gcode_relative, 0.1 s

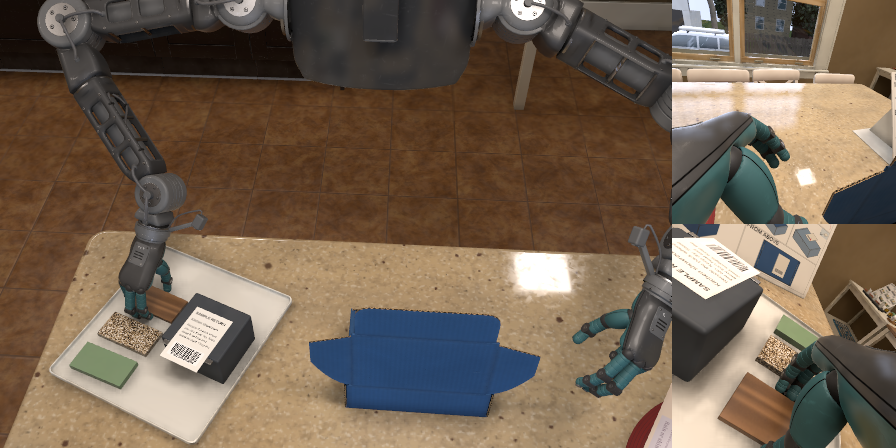R 412 -412 18, 2 0 -100, 92 -38 2, 53, tips 15 5 124, 24 74 125, 6 73 125, -10 40 66. L 610 327 213, 0 -64 -77, -100 1 0, 63, tips 15 -8 124, 24 -85 125, 7 -86 125, -10 -40 66. Base. Camera 1222 31 1150, -67 -7 -74, -8 100 -2

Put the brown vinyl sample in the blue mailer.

T1 G91 G1 X0.0 Y0.0 Z0.0 A0.0 B0.0 C0.0 S37.0
T1 M100 (thumb) 0.5 5.7 -0.1
T1 M100 (index) -0.5 -2.9 -0.5
T1 M100 (middle) 0.0 -1.7 -0.9
T1 M100 (ring) 0.0 -0.2 -2.3
